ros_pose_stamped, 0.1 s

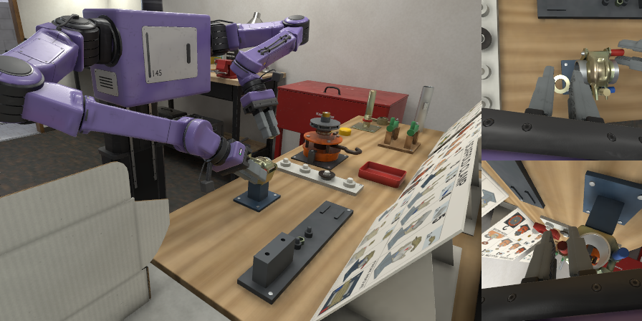R 476 -34 106, 38 70 -60, -85 1 -52, 20. L 422 98 178, 56 -12 -82, -21 -98 0, 22. Base. Camera 885 -647 460, -56 73 -39, 79 62 4
right_pose: {position: {x: 0.4757, y: -0.0336, z: 0.1058}, orientation: {x: -0.697, y: 0.560, z: 0.081, w: 0.441}}
right_gripper: {position: 0.0197}
left_pose: {position: {x: 0.4224, y: 0.0983, z: 0.1781}, orientation: {x: 0.948, y: -0.102, z: 0.298, w: 0.031}}
left_gripper: {position: 0.0221}
base: {forward: 0.0000, left: 0.0000, turn_left: 0.000}

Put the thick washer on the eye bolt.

right_pose: {position: {x: 0.4751, y: -0.0367, z: 0.1077}, orientation: {x: -0.697, y: 0.560, z: 0.081, w: 0.441}}
right_gripper: {position: 0.0267}
left_pose: {position: {x: 0.4205, y: 0.0946, z: 0.1775}, orientation: {x: 0.948, y: -0.102, z: 0.298, w: 0.031}}
left_gripper: {position: 0.0000}
base: {forward: -0.0002, left: 0.0000, turn_left: 0.000}
